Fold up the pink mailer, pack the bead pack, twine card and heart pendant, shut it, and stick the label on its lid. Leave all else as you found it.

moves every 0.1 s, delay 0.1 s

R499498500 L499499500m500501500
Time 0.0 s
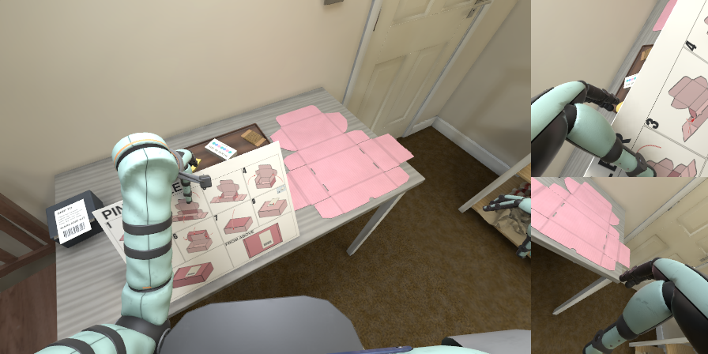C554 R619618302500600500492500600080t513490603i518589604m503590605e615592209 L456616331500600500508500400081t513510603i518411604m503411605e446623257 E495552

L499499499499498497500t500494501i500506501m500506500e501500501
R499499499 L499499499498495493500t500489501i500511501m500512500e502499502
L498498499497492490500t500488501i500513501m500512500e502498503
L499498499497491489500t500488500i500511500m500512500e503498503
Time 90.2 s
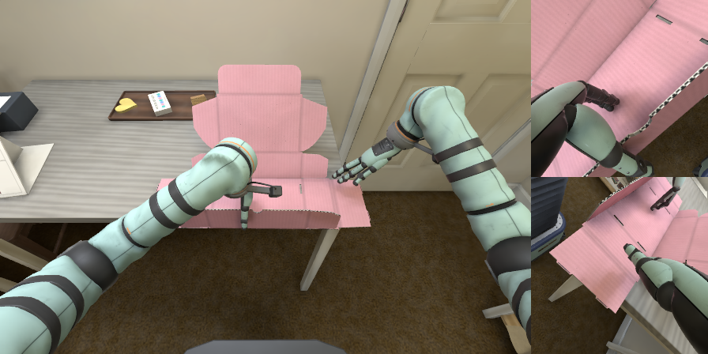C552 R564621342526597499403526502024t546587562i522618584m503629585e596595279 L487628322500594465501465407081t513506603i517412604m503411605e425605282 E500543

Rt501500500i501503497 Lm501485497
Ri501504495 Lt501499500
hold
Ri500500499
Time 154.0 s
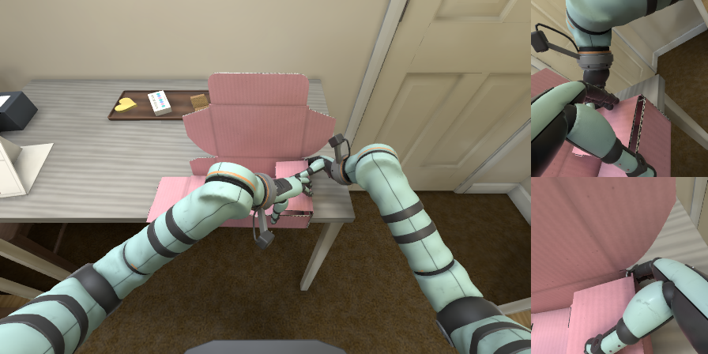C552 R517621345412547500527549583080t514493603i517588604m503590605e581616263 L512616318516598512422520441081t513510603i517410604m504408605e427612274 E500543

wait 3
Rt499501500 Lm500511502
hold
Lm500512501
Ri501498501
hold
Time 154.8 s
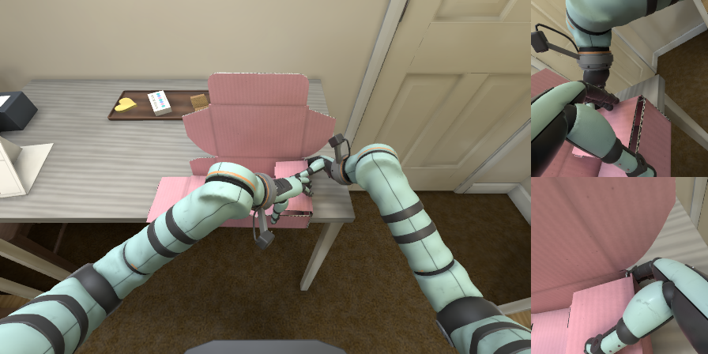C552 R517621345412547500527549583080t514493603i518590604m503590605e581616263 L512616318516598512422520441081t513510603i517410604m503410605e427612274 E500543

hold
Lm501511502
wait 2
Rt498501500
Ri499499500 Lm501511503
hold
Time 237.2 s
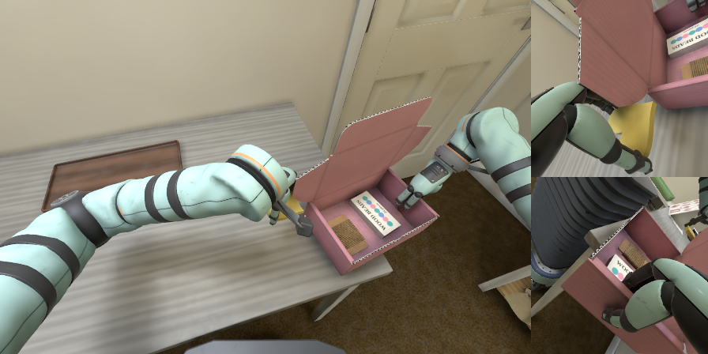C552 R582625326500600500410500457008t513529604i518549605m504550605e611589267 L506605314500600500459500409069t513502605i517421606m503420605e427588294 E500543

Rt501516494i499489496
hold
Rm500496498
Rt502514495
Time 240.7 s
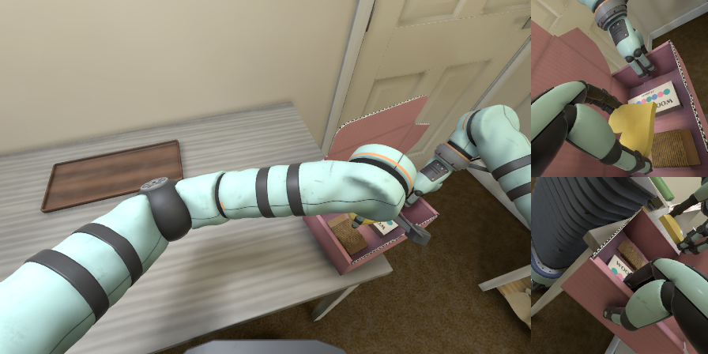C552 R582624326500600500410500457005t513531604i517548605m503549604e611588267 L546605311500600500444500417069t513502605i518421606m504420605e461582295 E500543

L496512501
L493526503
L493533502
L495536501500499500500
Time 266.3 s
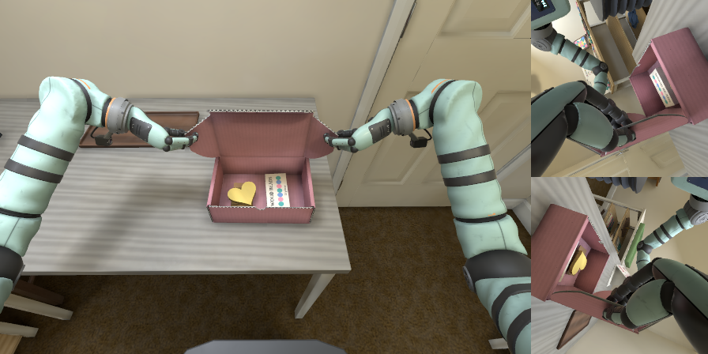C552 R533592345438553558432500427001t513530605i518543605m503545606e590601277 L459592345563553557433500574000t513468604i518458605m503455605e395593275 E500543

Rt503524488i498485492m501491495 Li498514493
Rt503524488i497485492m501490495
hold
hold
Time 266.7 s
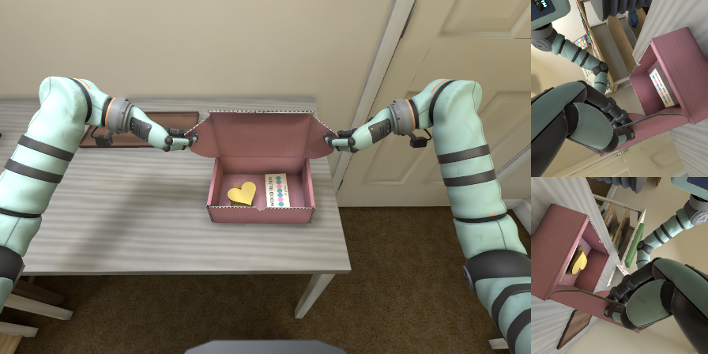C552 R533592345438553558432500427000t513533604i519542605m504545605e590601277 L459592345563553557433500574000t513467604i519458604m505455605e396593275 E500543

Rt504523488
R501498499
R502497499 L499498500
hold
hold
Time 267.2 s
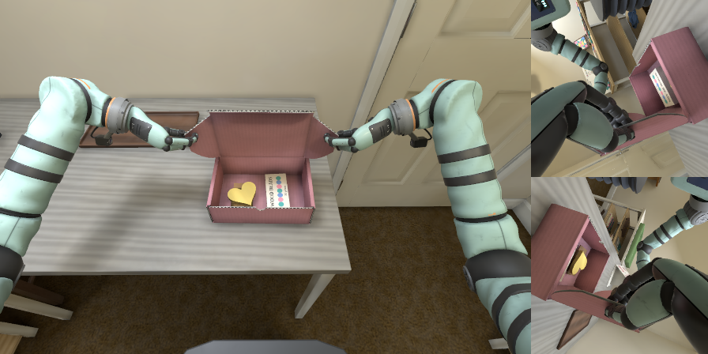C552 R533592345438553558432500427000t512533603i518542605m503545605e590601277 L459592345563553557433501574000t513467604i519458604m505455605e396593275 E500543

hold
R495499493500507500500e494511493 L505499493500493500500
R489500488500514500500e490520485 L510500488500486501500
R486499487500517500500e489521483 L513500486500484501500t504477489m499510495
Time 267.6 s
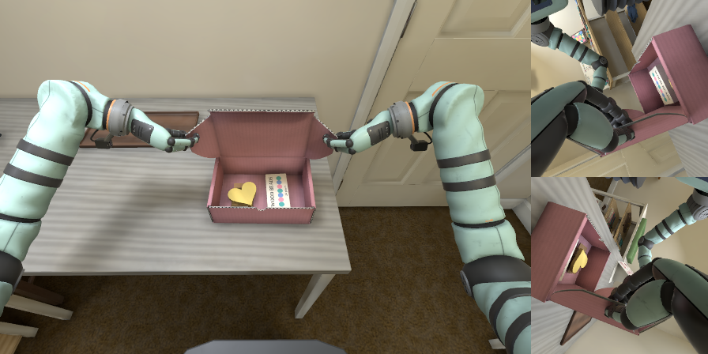C552 R531592342445553564424500435000t513533603i518542605m504544605e588605273 L460592343556554563425500566000t513467604i519458604m505456605e394596271 E500543

R485499489500517500500 L515500488500484500500
R484499492500516500500 L516500492500484499500
R484499494501516500500i498484492m500493496 L516499494500484499500
R485499495501514500500 L515499495500486500500i497515492m501507496
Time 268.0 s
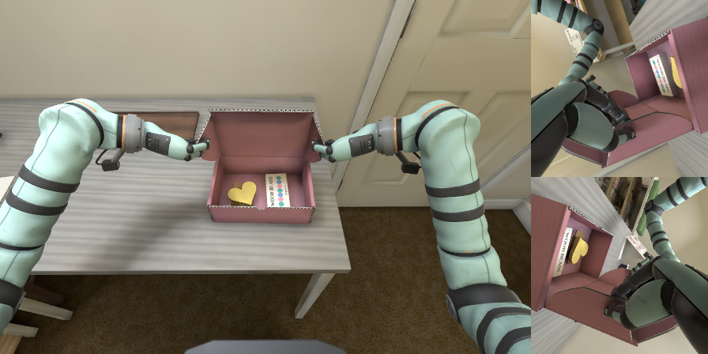C552 R526592340461554575411500454000t514533603i518543605m504543604e585611269 L466592340541554574412500548000t514467604i519457605m503458605e395600268 E500543

R486499496500512500500 L514499497501488500500
R488498498500510500500t502522490i498481491e482508497 L512499498501490500500
R490499498500508500500e484507497 L510500497500493500500
R494504493500502500500 L506504492500498499500
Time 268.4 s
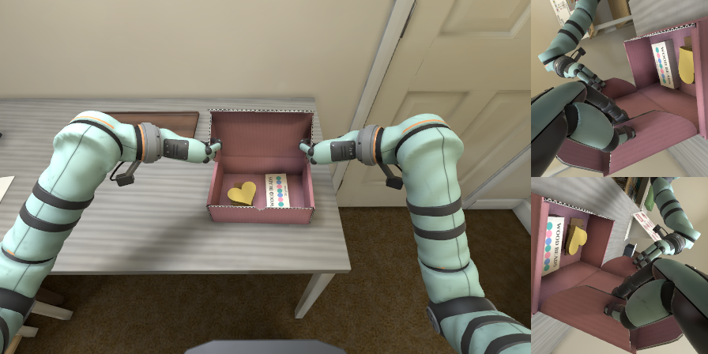C552 R521592339477553581404500472000t514533603i518544606m502542604e576616265 L471592340526553581405500531000t515467603i518456605m503458604e398604266 E500543

R497509486500497500500 L502509487500503499500
R499511484500494500500t502523489i498481490m502496498 L500512484500505500500t501478489i498518491m501505497
R500513485500493500500 L499514484500506500500
R500515486500493500500 L499516486499507500500
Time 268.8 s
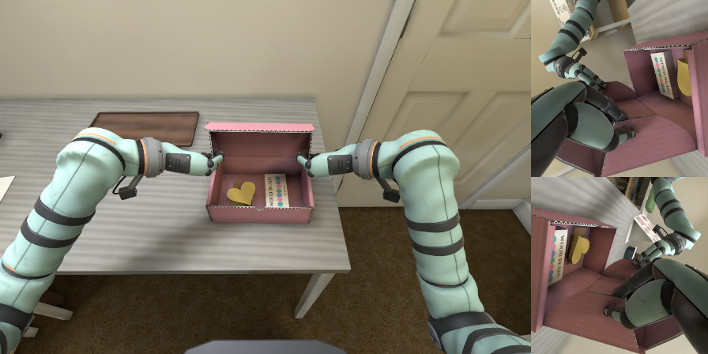C552 R520596334473553581405501468000t514533604i518544606m503541604e577618261 L471596334530552580406500535000t515466603i518455605m503458604e397606262 E500543

R501517487499492500500 L498517488499507500500
R502518489499492500500e502505486 L497518489499508500500
R502519490499492500500 L498519491499509500500
R501519492499491500500 L498519492499509501500
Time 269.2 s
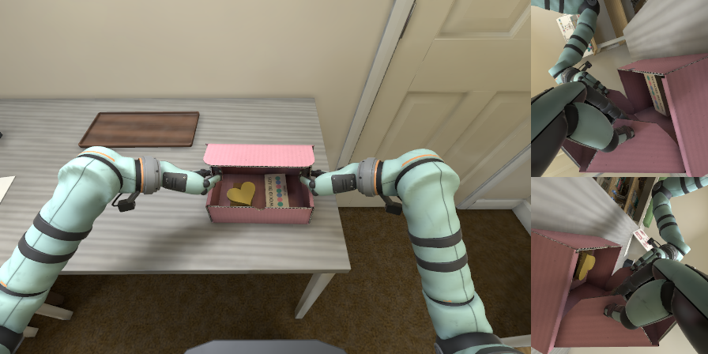C552 R521605328464552577409501458000t513533603i518544606m504542604e579622252 L470605329539552576411500545000t514466603i517455606m503458604e395609254 E500543

R501517494499491500500 L498517494499508501500
R501511497i498482490m499497498 L499510497499505500500
L500504499
hold
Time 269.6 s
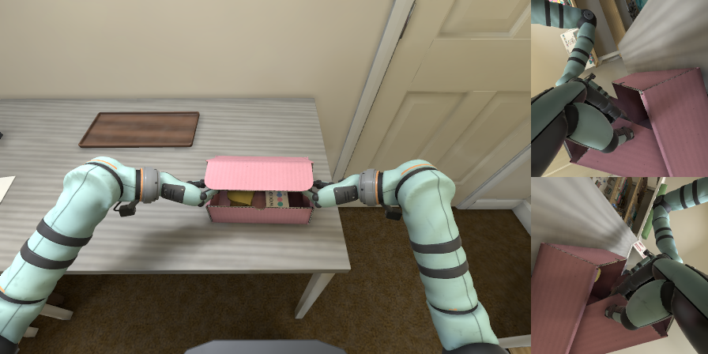C552 R522609327460552575412501452000t512533603i518544605m504542604e580622250 L469609328543552574414500551000t512467603i517455605m503458604e395610252 E500543

Ri499480490
Lt503483493i499514494m500503499
Lt501494498i500505498m500501499
Lt500501500i501500500m500499500
Lt501501500i502499500
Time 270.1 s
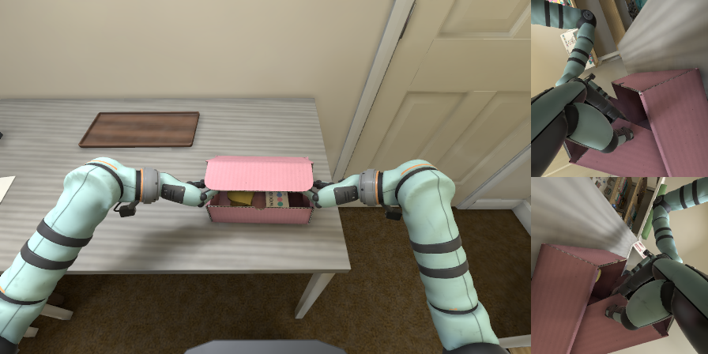C552 R522609327460552575412501452000t512533603i517544605m503542604e581622250 L469610327543552574414500551000t512467603i515454606m503458604e395610252 E500543

Lt500502500i501499500m500498500
Lt500502500i500498500m500497500
Lt500505500i500493499m500492500
Lt501511501i500491500m500489501
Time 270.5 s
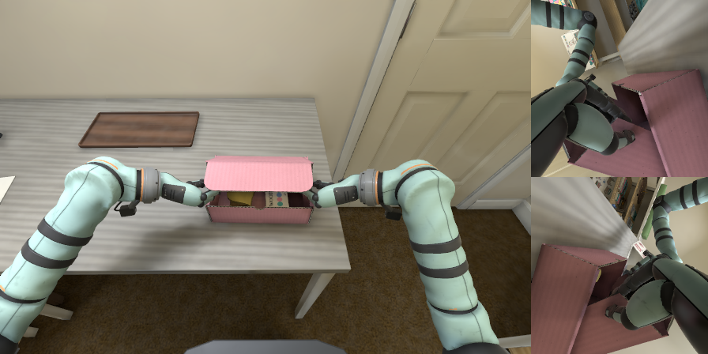C552 R522609327460552575412501452000t512533603i517544605m503542604e580622250 L470610327544553573414500551005t512470603i517452606m503455604e395610252 E500543

Lt501512501m500490501
Lt500510501
R499501499 Lt500503500
Lt500497500
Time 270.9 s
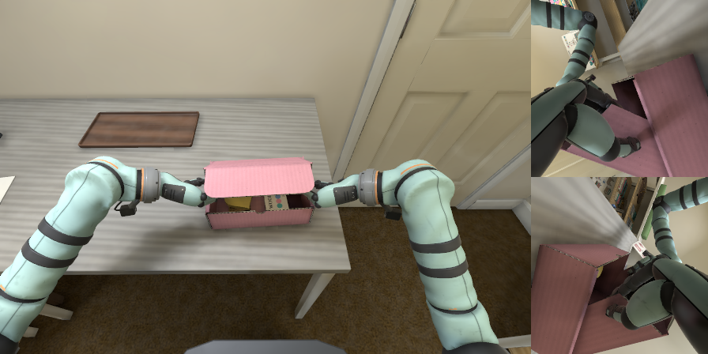C552 R522609327459552575412500452000t511534603i517544605m503543604e580622250 L470610327544553573414500552025t513481604i517444606m503444605e395610252 E500543

L500498497
L500494490e499502495
L498490483t500501500i500497499m500496500
L493490482500501500500t500505500i500493499m500493500
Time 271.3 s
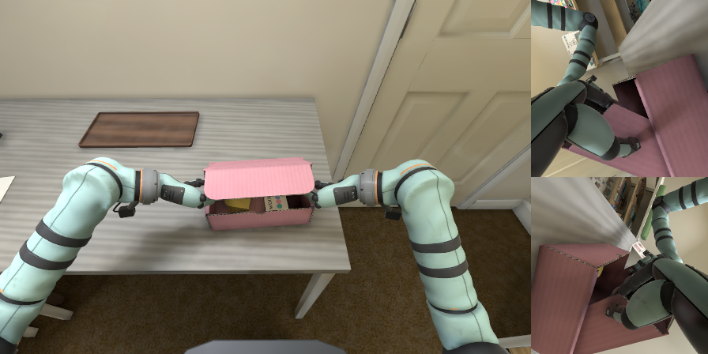C552 R522609327459552575412500452000t511534603i517544605m503543604e581622250 L470609325544553573414500552023t513479604i517443606m503444605e395610251 E500543

L485491485500503500500
L470493492500507500500
L459493498498508499500t500502500
L466485502490498496500t500507500i500494500m500494500
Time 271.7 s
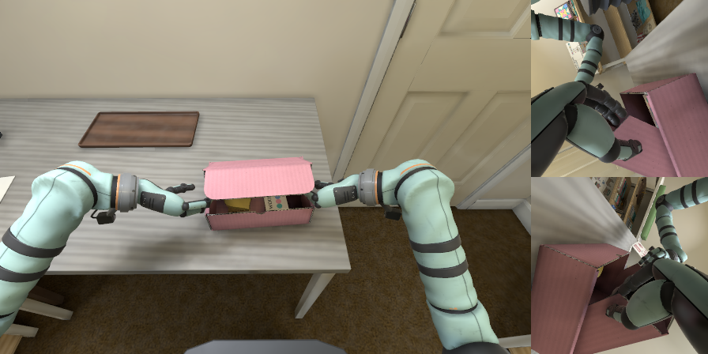C552 R522609327459552575412500452000t511534603i517544605m503543604e581622250 L460605319549553569418500557035t513484604i517437605m503437605e385603245 E500543

Rt506522489i499479489m501496499 L481476503482488493500t500512500i500489500m500488500
R500500499 L495473503479482492500t500516500i500484500m500484500
L503472503478479492500t500518500i500483500m500483500e490483508
L506471503477477492500t500516499i500486500m500484500e490480511
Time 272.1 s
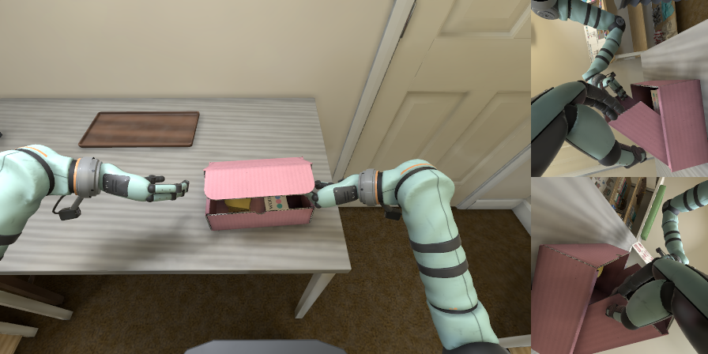C552 R522609327459552575412500452000t512534603i517544605m503543605e581622250 L452597320544564563411520542056t513494605i517426605m503426605e380597246 E500543

L506471503477477491500i500491499
L506472503477478491500
L506473503477479491500
L505477503481482493500
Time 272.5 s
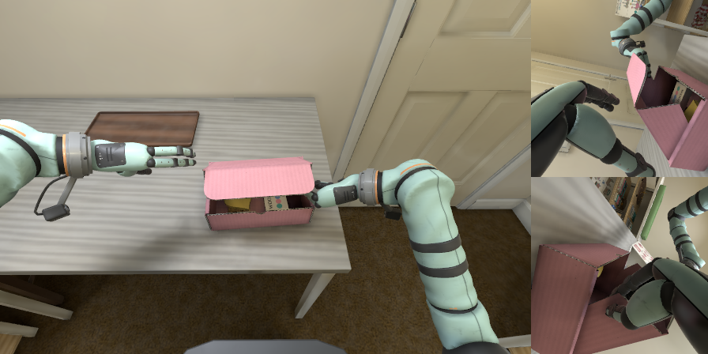C552 R522609327459552575412500452000t512534603i517544605m503543605e581622250 L454586322533580550408538498081t513510604i517411604m503410606e374585251 E500543

L504482502486486495500
L502489500492492496500
hold
hold
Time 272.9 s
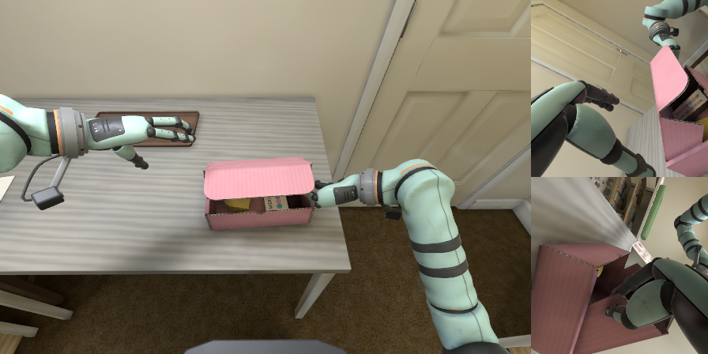C552 R521609327459552575412500452000t512534603i517544605m503543605e581622250 L456578322530588538414542470081t513510603i517411604m503410606e372575255 E500543

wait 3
L501499499
Rt507522490m500495498
hold
hold
L513499498498494500500
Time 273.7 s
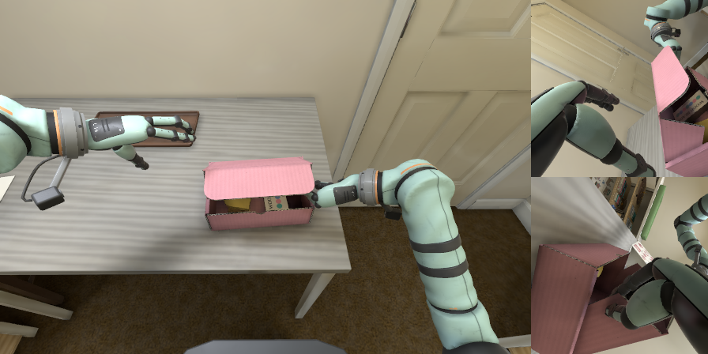C552 R522609327459552575412500452000t512534603i517544605m503543605e581622250 L456578322531587538415543470081t513510603i517411604m503410606e372575255 E500543

L526498497496488499500e509500520
L539497496494482497500e520506534
L548497497493478496500e533510548
L552496499493477495500e546512556
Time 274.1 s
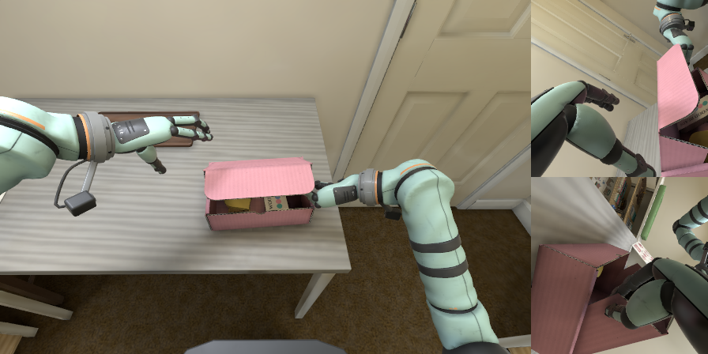C552 R522609327459553575412500452000t513534603i517544605m503543605e581622250 L466579322526589537422542453081t513510603i517411604m503410606e376576264 E500543

L553497501494478495500e557510556
L553498502494480496500e564505551
L549500502494482497500
L538506501496486498500
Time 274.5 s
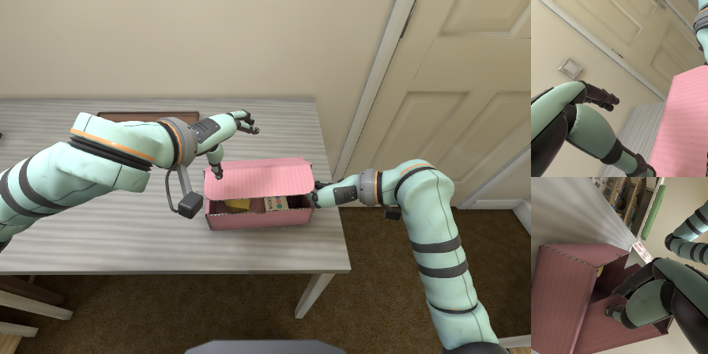C552 R521609327459553575412500452000t513534603i518544605m503543605e580622250 L491579323519592534448539424081t513510603i517411604m503410606e406580292 E500543

Rt505517492i499483492m501497498 L525512499498490498500
Rt502506498i500494498m500499499 L512516498
Rt500499500i500501500m500501500 L503518498
Rt500499500 L500511499
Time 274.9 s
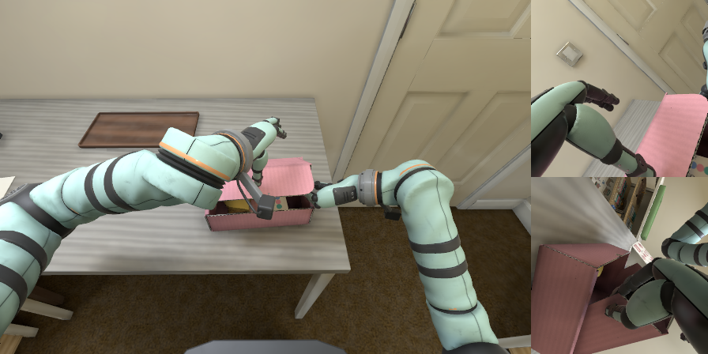C552 R521609327459552575412500452000t512533603i517545606m503543605e580622250 L500584323517593533458537417081t513510603i517411604m503410606e415583294 E500543

Rt500498500i500501500m500502500
Rt500498500i500502500m500502500
R500498498t501494500i500507499m500507500
R501494490t501489500i500511499m500511500
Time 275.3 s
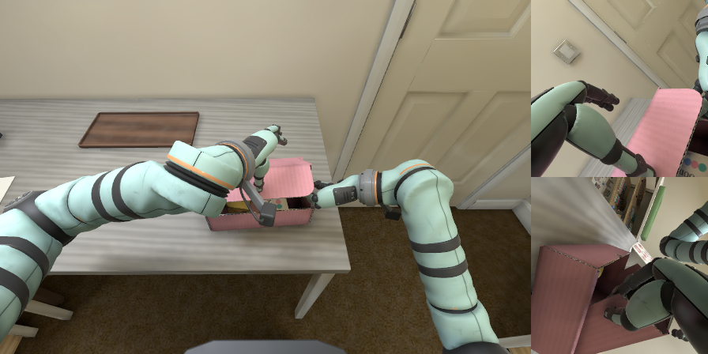C552 R521610327459553574413500451003t512531604i517547606m503545605e580622250 L500587323517593533458537417081t513510603i517411604m503410606e415585293 E500543

R504490482500499500500t500497501i500503500m500504500
R510490482500498500500t500494501i500505500m500506500e512499493
R519491487500496500500t500491500i500508500m500509500e517495495
R534494496499493500500t500491500i500509500m500510500e528488500
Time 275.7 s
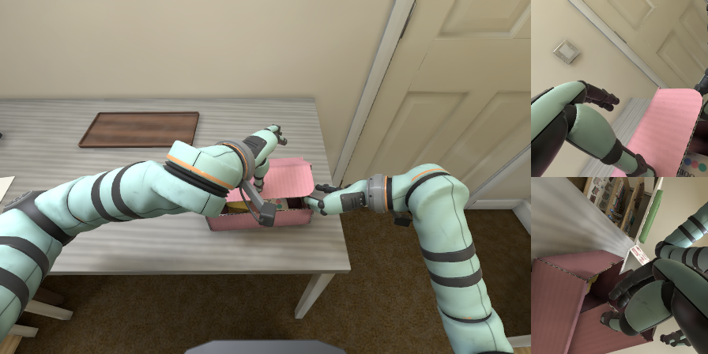C552 R524606321458553574413500450017t513524604i517554605m503553605e584621247 L500587323517593533458537417081t513510603i517411604m503410606e415585293 E500543

R544495507497493499500t501500500i500501500m501502500e535480507 L500499499
R537494524489502497500t500498500i500503500m501503500e530474524
R524494539481512493500t500493500i500508500m500508500e520469541
R513494546476519491500t500486500i500514500m500514500e511466549
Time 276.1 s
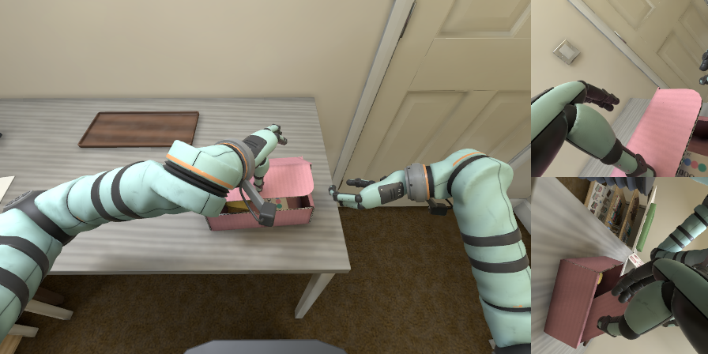C552 R539604324455560567416498446030t513518604i517560605m504560605e597613251 L500587323517593533458537417081t513510603i517411604m503410606e414585293 E500543

R506494548475522490500t500483500i500517500m500517500e503463552 Lt500501500
R502495549475522489500t500482500i500517500m500518500e495460554
R497497548474520490500t500484499i500513500m500516500e484459554
R482503543474517492500i500509498e470463553
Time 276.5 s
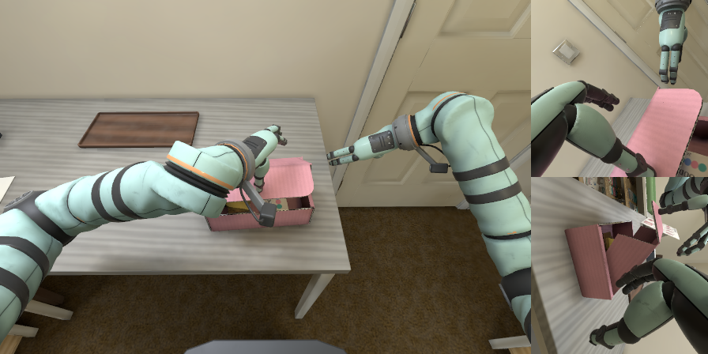C552 R544604348487589543402496478073t513497605i518583606m503582606e597592279 L500587323517593533458537417081t513511603i517411604m503410606e415585292 E500543

R467508536475512493500e456468549
R457512527477507495500
R452514518482505497500
R454515507489503499500t500499500
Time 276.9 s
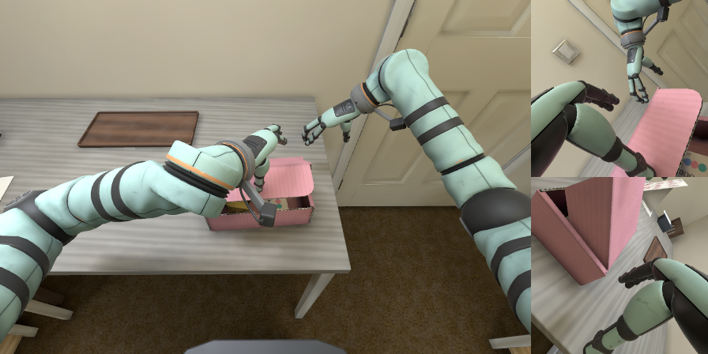C552 R533608360498599511400499494080t513490603i517586605m503589605e582582294 L500587322517593533458537417081t513511603i517411604m503410606e415585292 E500543

R457515499495501499500
R459516494
R461516491
R469513490
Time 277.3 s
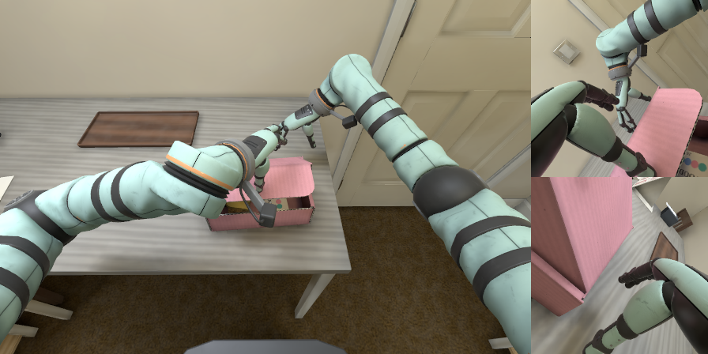C552 R514616361501600499400500496080t513489603i517586605m503589605e566580299 L500587322517593533458537417081t513511603i517411604m503410606e415585292 E500543

R478508490
R488504488
R497501487
Lt499500500
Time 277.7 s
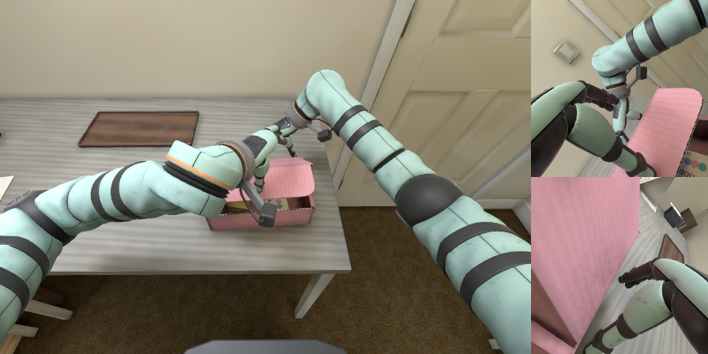C552 R504621357501600500400501496080t513489603i517586605m503589605e562584298 L501587322517593533458537417081t513511603i517411604m503410606e415585292 E500543

R501498497
hold
hold
L499505502500497500500
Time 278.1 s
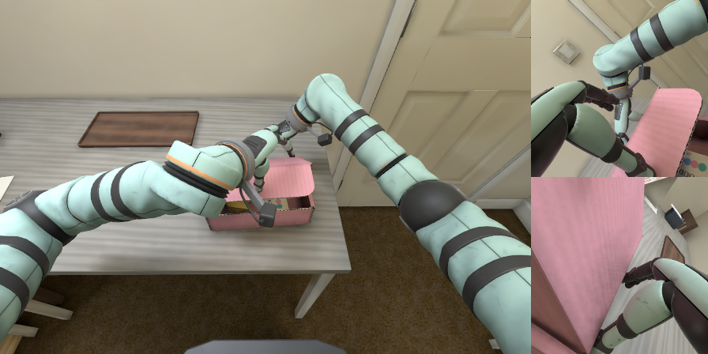C552 R504621356500600500400500496080t513489603i517586605m503589605e563585297 L500587322517593533458537417081t513511603i517411604m503410606e415585292 E500543

L498511504500495500500
L498513506500494500500
L497514508500493500500
L497514508501492500500
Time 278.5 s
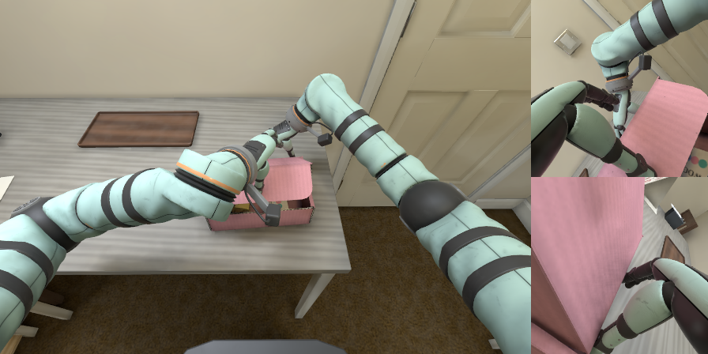C552 R504621356500600500400500496080t513489603i517586605m503589605e563585297 L499593326514593534466537413081t513512603i517411604m503410606e416589291 E500543

R500499499 L496513508501492500500t499498501
L497512507501492500500
Ri501504499 L497512506501493500500t499496501
L498512505501495500500t499495502e500503498
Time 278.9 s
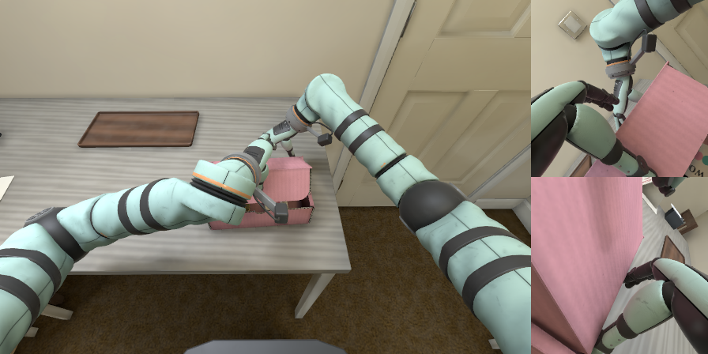C552 R504621356500600500400500496080t512489603i517586605m503589605e563585297 L498598329510593536475537410081t513514602i517411604m503410606e418592289 E500543

Rt501500500i501504498 L498510505501496500500t499494502
Ri501503499 Lt499493502
hold
Lt498493502
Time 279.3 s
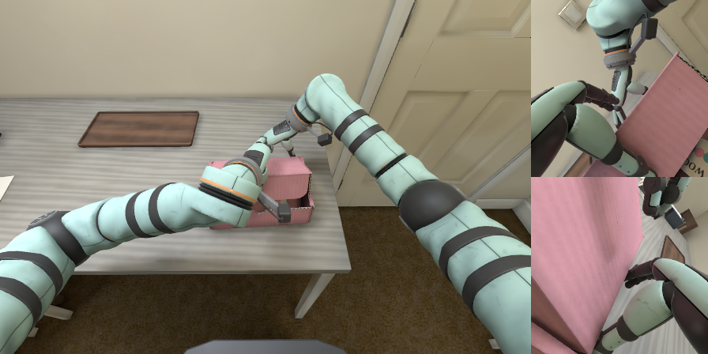C552 R504621356500600500400500496080t513490603i518590604m503589605e563585297 L497601330508593536480537409081t513513602i517411604m503410606e418594288 E500543

Lt498493502
L500500500500500500500t498493502
Ri501500500 L501504500497500501500t498493502
Ri501499500 L501508499495501501500
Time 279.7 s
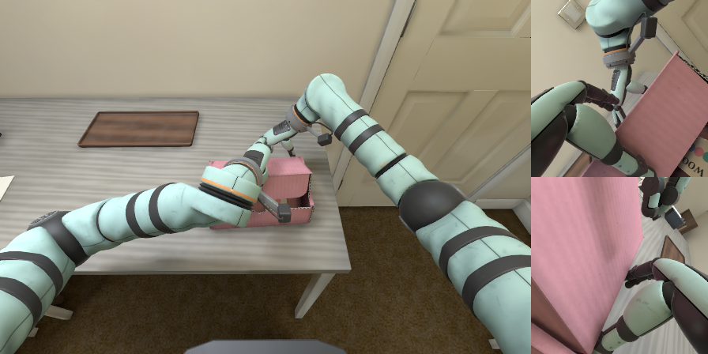C552 R504621356500600500400500496080t513490603i518591604m503589605e563585297 L497602330508593535480536409081t513511603i517411604m503410606e418594288 E500543

L501509500494501501500
Ri501500500 L501509500493500502500
L501508500492500502500t499495501
L501508500491500502500
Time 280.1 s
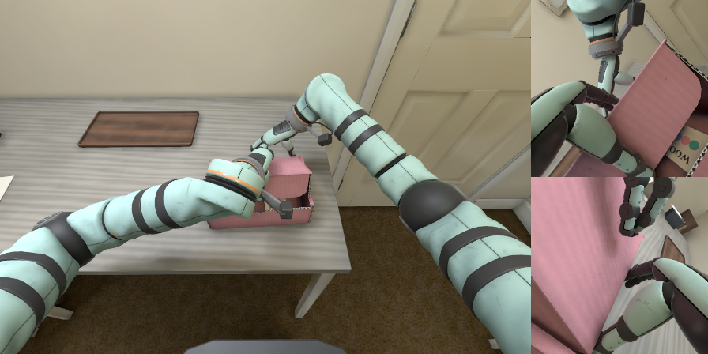C552 R504621356500600500400500496080t513490603i518589604m503589605e563585297 L498607330506597524478525406081t512509604i517411604m503410606e420594288 E500543

L501507499490500502500t500496501
Ri501500500 L501505499489500502500
L502505498489499503500
Rt501499499 L502506497489498503500t501497500m501503500
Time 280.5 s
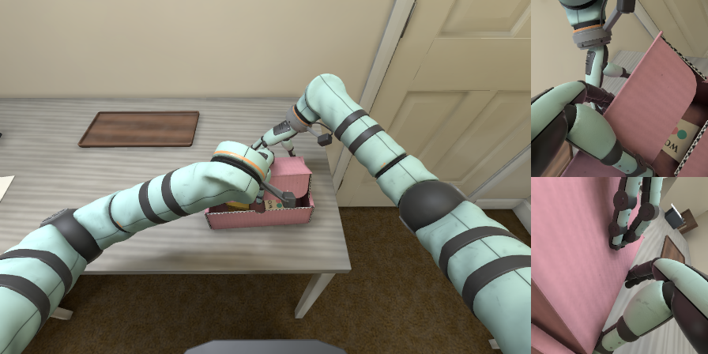C552 R504621356501600500400501496080t512490603i517589604m503589605e563585297 L498609330503599510478510403081t512509603i517407602m503407605e422594290 E500543

Ri502500500 L503507497488496502500i501506503m501505501
L504507496487495502500i502508503
L504506497488494502500t499495501i502508503m501508502
Rt502500500 L504506499488493502500i501508503m501509503
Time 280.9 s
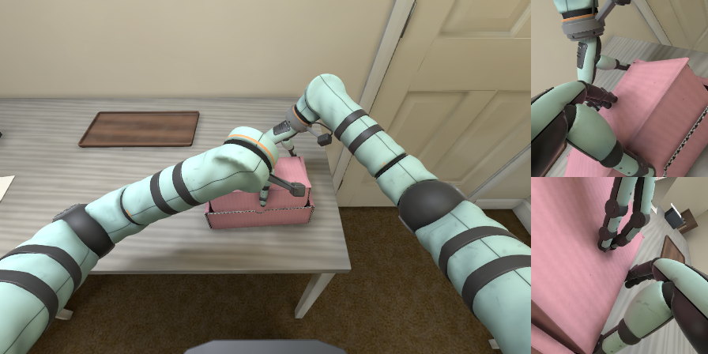C552 R504621356500600500400500496080t513490603i518589604m503589605e563585297 L499610328500600497485497401081t514508603i517408603m503405603e427593291 E500543

Rt502501501i502499500 L505505499489492501500t499496501i501507503m501510503
Rt501502501 L505506499489492501500t499495501i501506502m501510503
Ri501499501 L504505499490492501500t499498500m501510502
Rt499500500i499500500 L503503498491492500500t500504500i500497499m500508502
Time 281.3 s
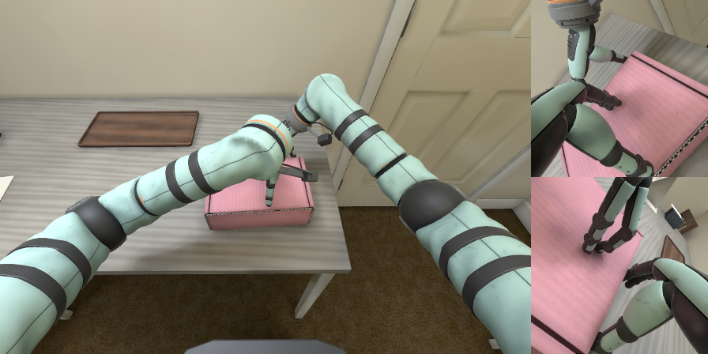C552 R504621356500600500400500496080t514491603i519588604m503589605e563585297 L501612328500599484498484401079t513505604i519417606m504410605e432591293 E500543

Rt499498500i499500500 L502502497i499494498
Rt499498500i499501500 Lt500504500i499494498
hold
Li500497499
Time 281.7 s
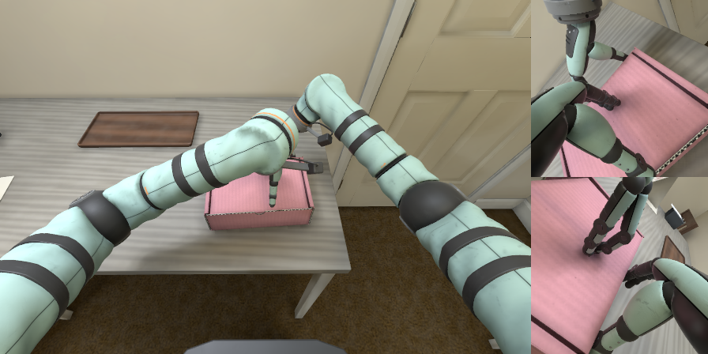C552 R504621356500600500400500496080t513489603i518589604m503589605e563585297 L501612328501598480503480402081t512511603i518414605m504410605e434589295 E500543

hold
hold
hold
R500489503t500504501i500498501m500498500 L496489498
R502479507500501500500t500509501i500492501m500492500 L489476499498502499500m499508503
